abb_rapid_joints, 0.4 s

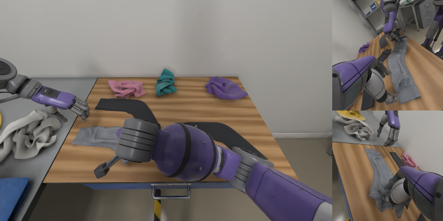R joints 64 7 -69 121 17 -100 48, 351 115 875, -6 -4 -100, 84 54 -7, 0, tips 15 37 125, 22 53 126, 4 52 125, -13 47 122. L joints 86 71 -66 84 118 -75 -80, 463 346 902, 0 0 -100, -10 100 0, 57, tips 15 -11 125, 21 -82 125, 4 -83 125, -13 -83 121. Torso joints 425. Base. Head 0 50. Camera 165 0 1303, 64 0 -77, 0 -100 0
T_ROB_R: MoveAbsJ [64.2,7.3,-69.1,121.1,17.3,-100.4,47.6], vmax, fine, tool0;
T_ROB_R: g_MoveTo 0.1;
T_ROB_R: Set_thumb [14.8,37.0,124.7];
T_ROB_R: Set_index [21.5,52.5,126.3];
T_ROB_R: Set_middle [3.7,51.7,125.1];
T_ROB_R: Set_ring [-12.5,47.4,121.9];
T_ROB_L: MoveAbsJ [85.9,70.9,-66.3,83.6,117.7,-74.7,-80.3], vmax, fine, tool0;
T_ROB_L: g_MoveTo 56.7;
T_ROB_L: Set_thumb [14.8,-10.9,124.6];
T_ROB_L: Set_index [20.6,-82.3,124.9];
T_ROB_L: Set_middle [4.3,-82.8,125.0];
T_ROB_L: Set_ring [-12.5,-82.9,121.3];
Set_torso [425.5];
Set_base [0.0,0.0,0.0];
Set_head [-0.1,49.9];

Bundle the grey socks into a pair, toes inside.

T_ROB_R: MoveAbsJ [69.0,3.2,-65.3,111.0,25.7,-98.7,40.3], vmax, fine, tool0;
T_ROB_R: g_MoveTo 0.0;
T_ROB_R: Set_thumb [18.3,68.0,110.4];
T_ROB_R: Set_index [19.2,33.4,117.8];
T_ROB_R: Set_middle [4.6,43.4,120.6];
T_ROB_R: Set_ring [-12.5,48.1,121.9];
T_ROB_L: g_MoveTo 56.5;
T_ROB_L: Set_thumb [15.0,-10.3,124.2];
T_ROB_L: Set_middle [4.3,-82.9,125.3];
T_ROB_L: Set_ring [-12.3,-82.7,122.1];
Set_base [-0.3,0.2,0.0];
Set_head [-0.1,49.8];
